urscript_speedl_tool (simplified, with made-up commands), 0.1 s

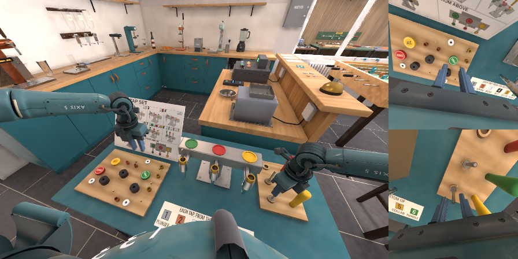R 321 495 226, -1 100 0, 92 1 39, 29. L -236 412 371, 0 100 -1, 98 -1 -22, 28. Base. Head 11 40. Camera 591, 0 64 76, 100 0 0

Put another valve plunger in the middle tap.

right: speedl(in_tool([0.001, -0.003, 0.006, 0.00, 0.00, 0.00]), a=5)
right: rq_move(189)
left: speedl(in_tool([0.000, 0.000, 0.000, 0.00, 0.00, 0.00]), a=5)
left: rq_move(191)
set_base([0.000, 0.000, 0.00])
set_head([0.00, 0.00])
